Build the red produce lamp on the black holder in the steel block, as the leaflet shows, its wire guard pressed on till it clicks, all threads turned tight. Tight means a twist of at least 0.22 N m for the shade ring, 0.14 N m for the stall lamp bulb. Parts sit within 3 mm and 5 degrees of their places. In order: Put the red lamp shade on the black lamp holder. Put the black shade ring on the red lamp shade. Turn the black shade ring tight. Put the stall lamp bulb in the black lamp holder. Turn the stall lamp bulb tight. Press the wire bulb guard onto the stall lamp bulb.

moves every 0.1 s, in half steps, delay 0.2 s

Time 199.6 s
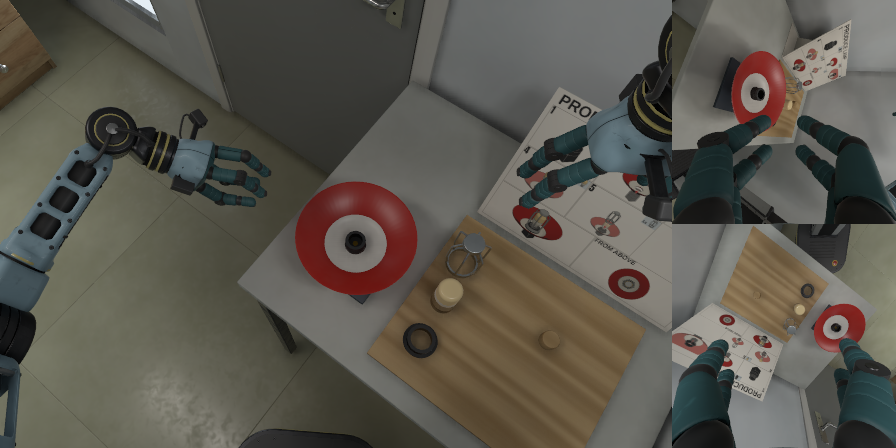C567 R568623312500600500400500508112t519434631i519566631m481566631r481434631e584582238 L466679342585551489551414494026t518521631i519479631m481479631r481521631e389656277

R499442498e497442505 L499442496e503442503
R499442498e497442505 L497442497e504442502
R499448498e498444504 L497448497e505444503
R499456496e503448503 L499456498e507448502
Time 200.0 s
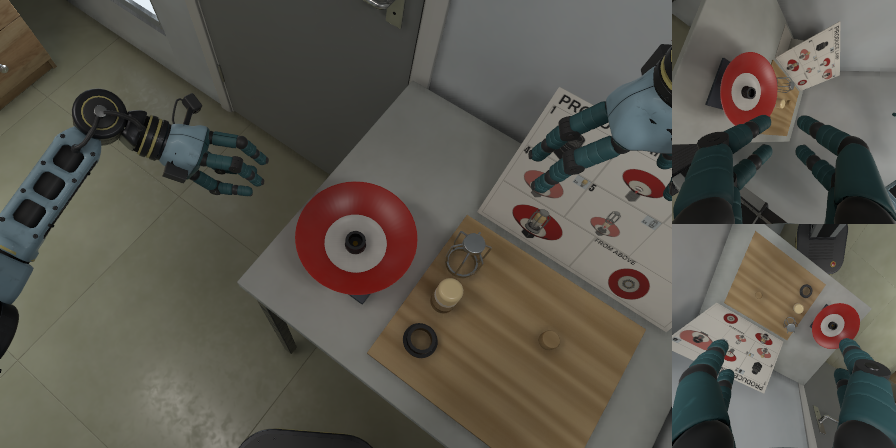C567 R568612312500600500400500508112t519434631i519566631m481566631r481434631e584573237 L466668342585551489551414494026t518521631i519479631m481479631r481521631e389646277

R499470496e503464503 L500470497e507462502
L500482497
hold
hold
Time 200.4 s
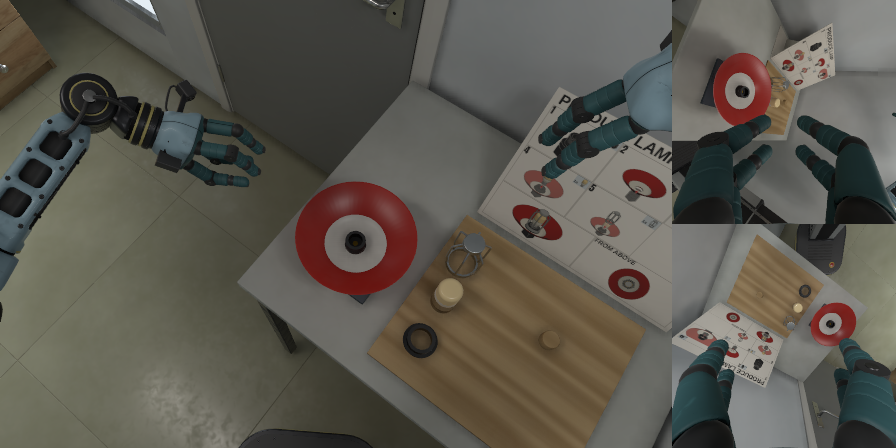C567 R568606312500600500400500508112t519434631i519566631m481566631r481434631e584564237 L466662342585551489551414494026t518521631i519479631m481479631r481521631e389638277

hold
B501504501
B505514505
B509527509
B513540513
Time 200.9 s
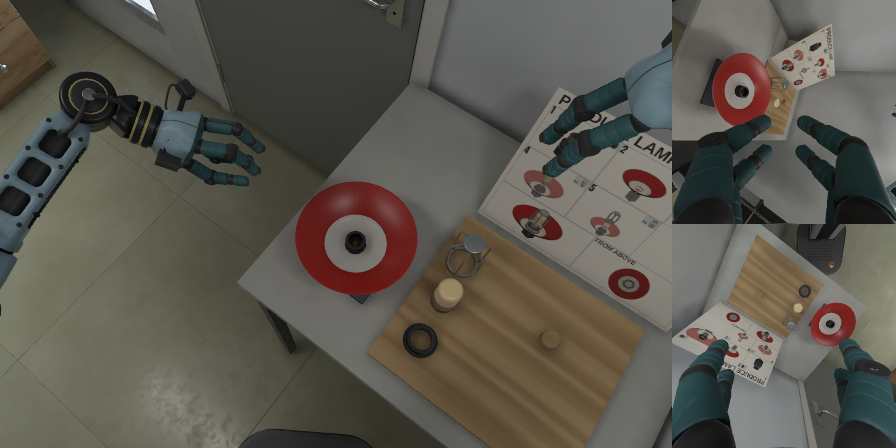C567 R568606312500600500400500507112t519434631i519566631m481566631r481434631e584564238 L466661342585551489551414495026t518521631i519479631m481479631r481521631e388637277

L483502504499500498500 B516549516
B518555518
B518556518
L505496493 B518554517
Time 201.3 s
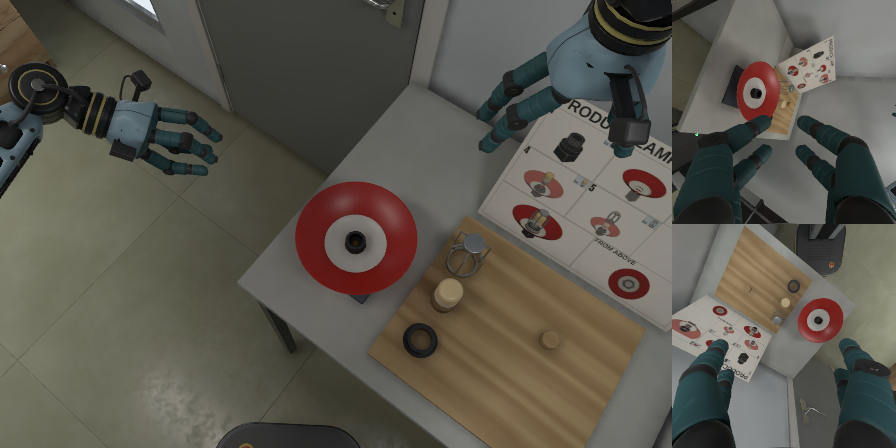C567 R548606321500600500400500504112t519434631i519566631m481566631r481434631e567563248 L446661348586551492551414496026t518521631i519479631m481479631r481521631e371637280

R511498491 B516547516
B512537513
B508525508
hold
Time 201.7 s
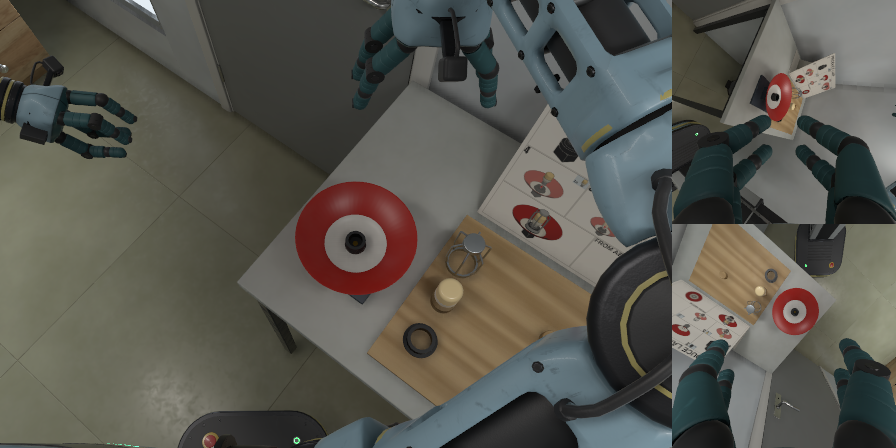C567 R518605334500600500400500499112t519434631i519566631m481566631r481434631e543564261 L414661355586551496551414499026t518521631i519479631m481479631r481521631e344637284

hold
hold
hold
hold
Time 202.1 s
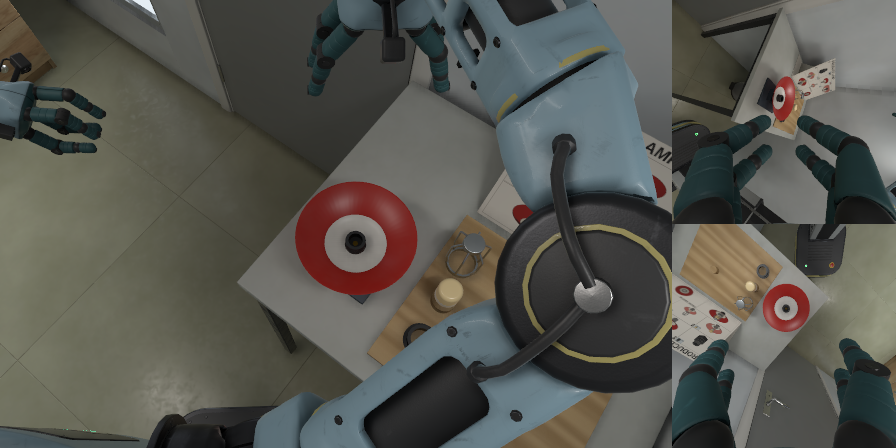C567 R510605337500600500400500497112t519434631i519566631m481566631r481434631e536564265 L406661357586551497551414500026t518521631i519479631m481479631r481521631e337637284

hold
hold
hold
hold
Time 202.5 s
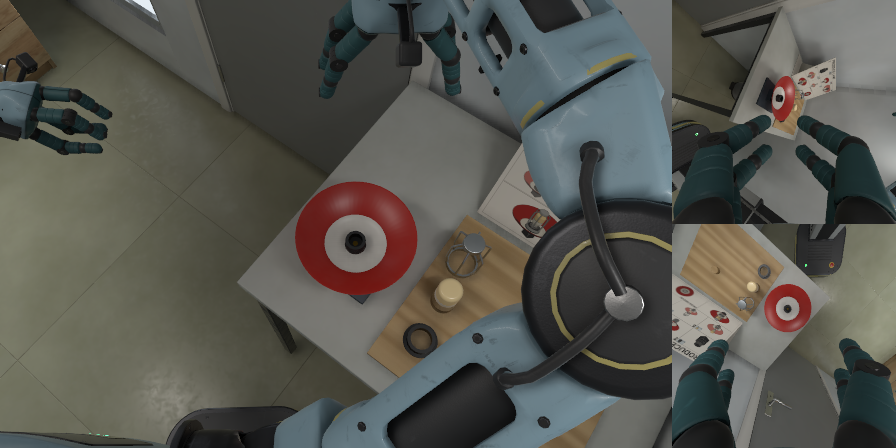C567 R512605337500600500400500497112t519434631i519566631m481566631r481434631e535564265 L407661357586551497551414500026t518521631i519479631m481479631r481521631e337637285

hold
hold
hold
hold
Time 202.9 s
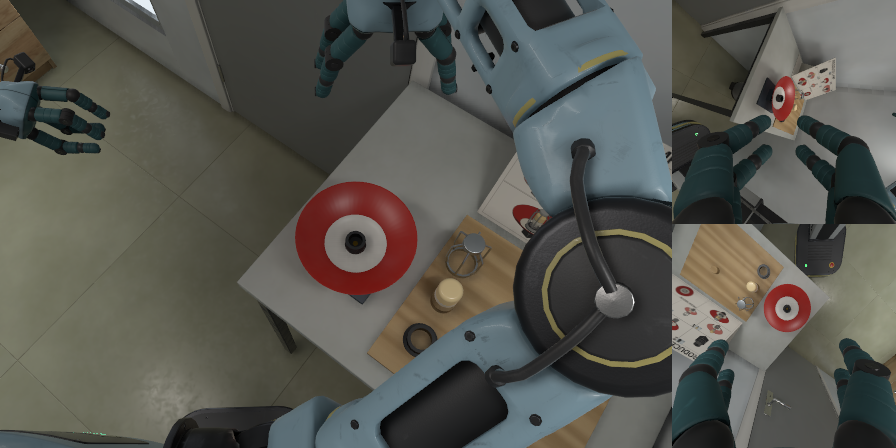C567 R511605337500600500400500497112t519434631i519566631m481566631r481434631e536564265 L407661357586551497551414500026t518521631i519479631m481479631r481521631e337637284

hold
Re489486499
Re476472494
Re467462489
